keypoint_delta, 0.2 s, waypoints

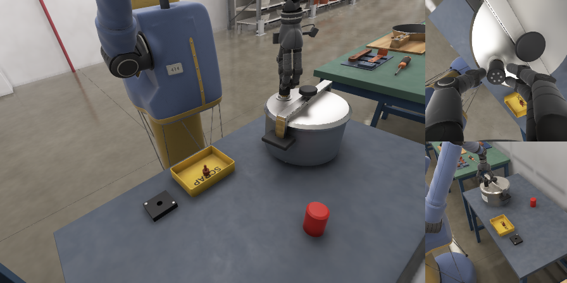R 215 327 761, 0 100 1, 4 1 -100, 40, tips 0 -32 177, 15 30 178, -15 31 178. Base. Camera 1322, -6 59 80, 99 10 0

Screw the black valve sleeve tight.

R500500500501500487500500513t500511500i500494500m500490500 B500500500
